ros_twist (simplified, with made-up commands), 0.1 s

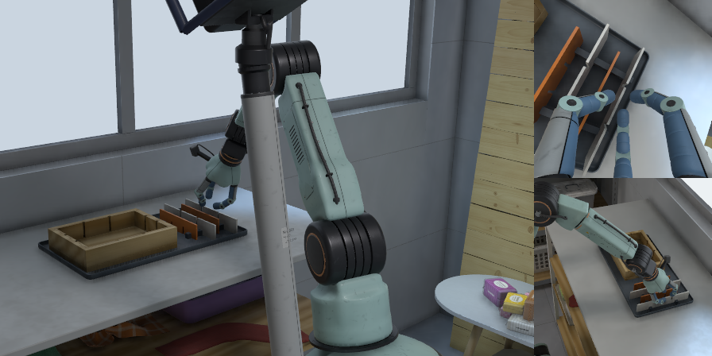R 583 -172 904, 53 0 -85, -1 -100 -1, 25, tips 0 -21 146, 17 10 146, -17 10 146. Base. Camera -908 990 1515, 71 -65 -28, -67 -74 2

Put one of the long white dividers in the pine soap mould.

twist: {linear: {x: -0.001, y: -0.005, z: -0.055}, angular: {x: 0.00, y: 0.00, z: 0.00}}
gripper: {position: 0.012}
thumb: {thumb_x: 0.000, thumb_y: 0.021, thumb_z: -0.008}
index: {index_x: -0.024, index_y: -0.013, index_z: -0.012}
middle: {middle_x: 0.026, middle_y: -0.018, middle_z: -0.012}
cmd_vel: {linear: {x: 0.000, y: 0.000}, angular: {z: 0.00}}
